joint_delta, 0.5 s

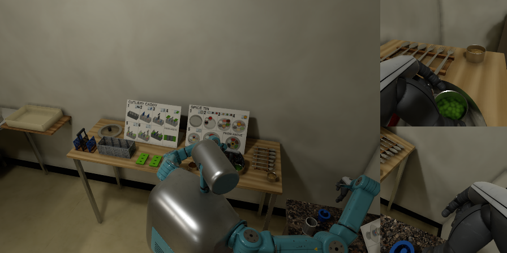R joints 90 44 -42 63 79 -87 -8, 635 -340 223, -7 16 -98, 92 40 0, 39, tips 15 9 124, 15 84 126, 6 44 74. L joints 51 45 -34 90 84 -60 18, 572 199 48, -16 -59 -79, -96 26 0, 39, tips 16 -9 124, 15 -84 125, 6 -43 68. Torso joints 249. Base. Camera -388 -492 1194, 52 62 -59, 76 -65 -2

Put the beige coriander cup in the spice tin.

R500500500499500500499501t500499500i500501500m500500500 L658431432509387395588507t499505500i500495500m500500506
